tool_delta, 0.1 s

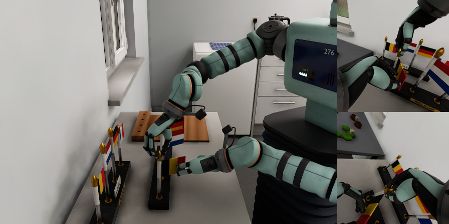R -31 422 710, 1 100 0, -90 1 -43, 9, tips 11 28 103, 20 48 105, 5 49 104. L 38 472 721, -50 53 68, 80 0 60, 13, tips 12 -26 105, 18 -52 105, 4 -52 105. Base. Camera 589, 0 38 92, 100 1 0

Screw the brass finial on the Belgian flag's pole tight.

R501501502499500555491t503514495i498493497m500494498 L500499500500500500499t500499500m500500500 B500500500
